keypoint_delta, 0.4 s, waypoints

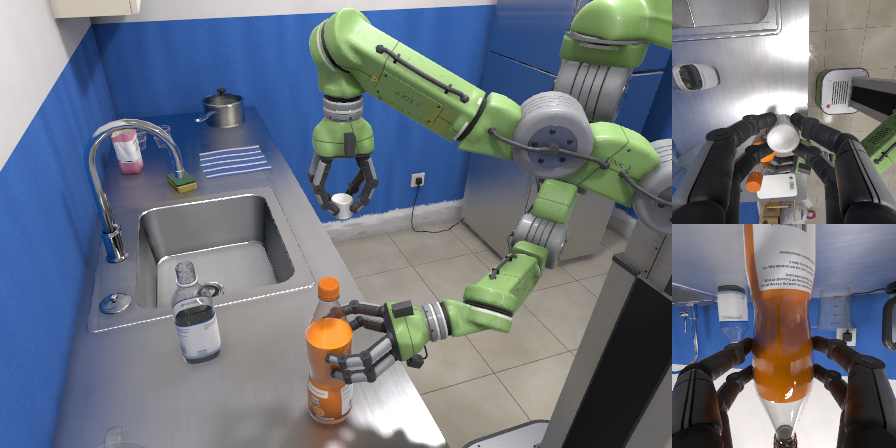R -1 568 530, -97 22 -11, 11 0 -99, 61, tips 19 -39 146, 18 37 146, -18 38 146, -18 -40 146. L 12 390 686, 0 100 0, 97 0 23, 13, tips 19 14 146, 18 -16 146, -18 -17 146, -18 16 146. Camera 1634, 0 54 84, 100 0 0

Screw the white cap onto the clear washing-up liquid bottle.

R500502500501500488498500513t500502499i500497500m500497500r500503500 L500500500487499497513499504t499493498i501509497m501509497r501490497
